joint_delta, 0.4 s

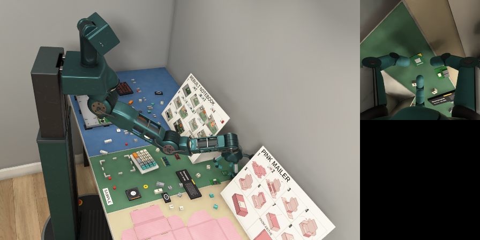R joints 17 57 57 33 -89 129, 667 -118 28, 0 0 -100, -76 -65 0, 47, tips 0 -32 136, 28 16 137, -27 16 136. Torso joints 532. Base. Camera 104 -1123 1139, 22 76 -61, 98 -17 14

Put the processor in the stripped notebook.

R499485497484533512501t500500500i499500500m500500500 B500500500
